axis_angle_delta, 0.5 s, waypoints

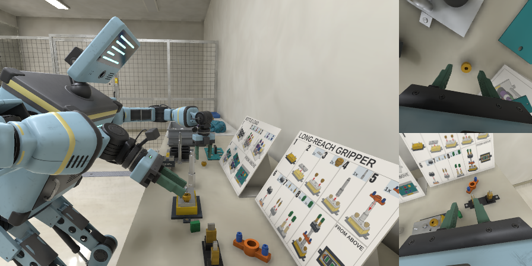R 544 -257 160, 82 7 -57, 8 -100 -1, 36. L 566 354 53, -1 0 -100, 90 44 -1, 60. Base. Camera 632 -780 407, -8 98 -20, 100 8 1

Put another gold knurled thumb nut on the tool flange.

right position: 0.0 0.0 0.0
left position: 0.4 -0.2 -3.3; gripper: 4.6
base: 0.0 0.0 0.0
